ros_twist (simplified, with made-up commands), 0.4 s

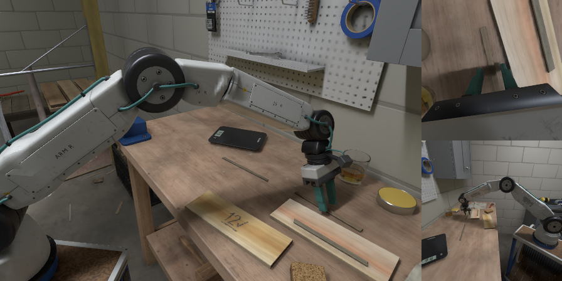R 495 -780 26, -28 -27 -92, -70 72 0, 38. Camera -109 -530 509, 89 11 -45, 12 -99 0

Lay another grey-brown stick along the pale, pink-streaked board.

twist: {linear: {x: 0.002, y: -0.006, z: -0.026}, angular: {x: 0.00, y: 0.00, z: 0.02}}
gripper: {position: 0.038}
